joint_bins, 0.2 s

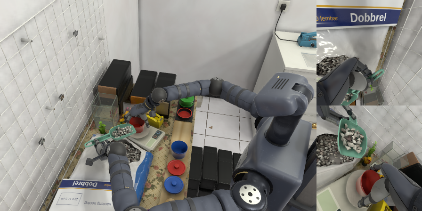R joints 77 27 -77 82 58 -63 33, 654 -60 78, 0 0 -100, 91 42 0, 93, tips 15 -7 124, 24 100 125, 6 102 125, -10 40 63, -22 40 56. L joints 92 46 -102 92 -116 37 34, 714 178 141, 89 -44 -10, 7 -7 99, 0, tips 16 -39 124, 20 -53 125, 5 -51 126, -12 -49 120, -27 -47 108. Torso joints 515. Base. Camera 125 691 1044, 36 -65 -67, -86 -50 3

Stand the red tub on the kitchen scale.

128 128 128 128 128 128 128 249 128 128 128 128 129 128 128 128 128 128 128 129 128 128 129 128 128 128 128 128 128 128 0 128 128 128 128 128 128 128 128 128 128 128 128 128 128 128 128 128 128 128
